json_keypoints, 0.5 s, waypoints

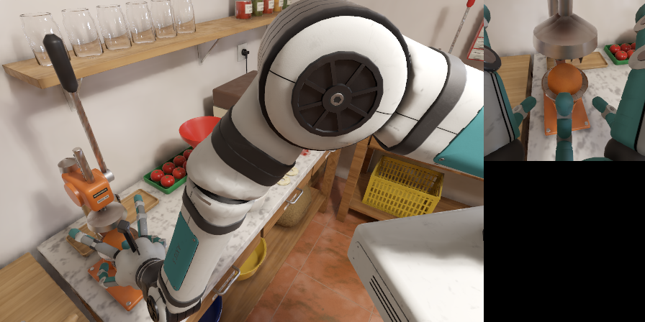R 354 637 1081, 76 54 -36, 11 -65 -75, 114, tips 0 -118 127, 112 -36 129, 32 44 146, 13 -18 104, -52 -17 147. Camera -75 423 1607, 80 -12 -59, -16 -99 -1
{"arm": {"points": [263.1, 572.2, 1124.7, 346.8, 681.0, 1131.9, 361.2, 593.9, 1030.9], "thumb": [0.0, -118.5, 127.3], "index": [111.6, -36.2, 129.3], "middle": [32.2, 44.3, 146.4], "ring": [12.9, -17.8, 104.5], "little": [-52.4, -17.3, 146.7]}}

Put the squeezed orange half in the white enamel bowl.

{"arm": {"points": [305.9, 601.9, 1115.1, 389.5, 710.9, 1122.4, 403.9, 623.6, 1021.0], "thumb": [0.0, -118.6, 127.3], "index": [111.9, -36.8, 128.9], "middle": [32.3, 44.3, 146.3], "ring": [11.9, -16.6, 93.5], "little": [-52.7, -16.6, 146.4]}}
